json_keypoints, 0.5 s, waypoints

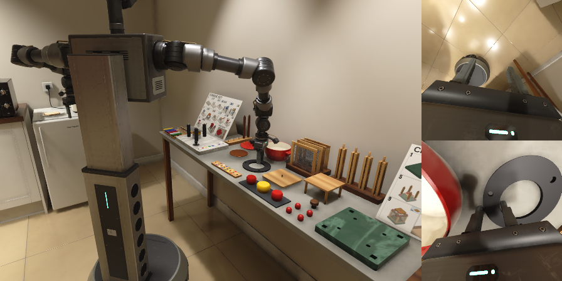R 318 -624 14, 0 0 -100, -97 24 0, 39. L 341 560 192, 0 0 -100, 96 -28 0, 68. Base. Camera -1002 -681 587, 91 23 -33, 25 -97 0
{"right": {"points": [317.2, -624.4, 134.1, 346.3, -631.5, 14.2, 288.9, -617.1, 14.0]}, "left": {"points": [341.2, 559.6, 312.4, 383.9, 547.1, 192.5, 299.0, 572.0, 192.3]}, "base": [0.0, 0.0, 0.000]}

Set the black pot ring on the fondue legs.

{"right": {"points": [318.9, -621.2, 146.4, 329.0, -623.6, 26.5, 309.6, -618.7, 26.4]}, "left": {"points": [341.1, 559.8, 312.3, 383.8, 547.2, 192.4, 299.0, 572.1, 192.2]}}
